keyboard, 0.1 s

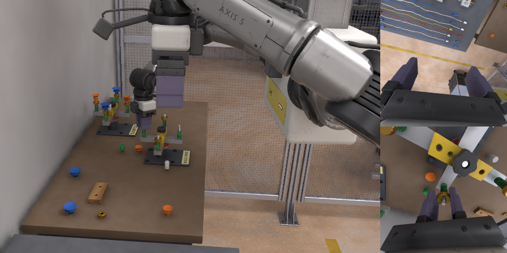R -150 607 1396, 0 100 0, 56 0 -83, 25. L -24 205 618, 0 100 0, -4 0 100, 94. Base. Camera 1592, 1 40 92, 100 -4 0

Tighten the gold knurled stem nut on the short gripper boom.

R> e12 x25
